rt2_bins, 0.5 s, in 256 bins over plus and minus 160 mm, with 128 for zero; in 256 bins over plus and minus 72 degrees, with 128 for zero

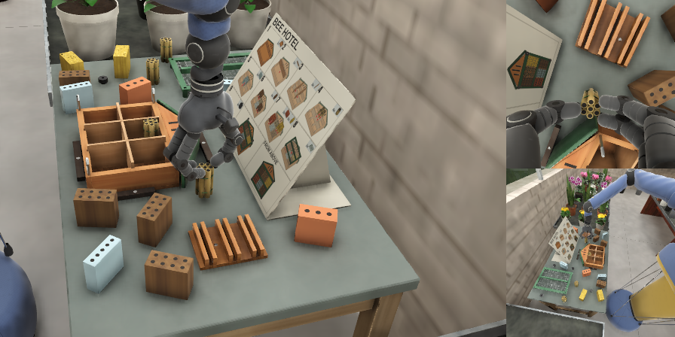R 641 -593 82, 0 -1 -100, -98 -17 1, 25, tips 0 -26 158, 15 22 160, -15 22 160. Base. Camera 282 -1409 754, 40 70 -60, 89 -45 7

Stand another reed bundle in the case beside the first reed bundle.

0 118 167 200 128 128 155 238 128 132 125 128 125 126 128 125 126 128 128 128
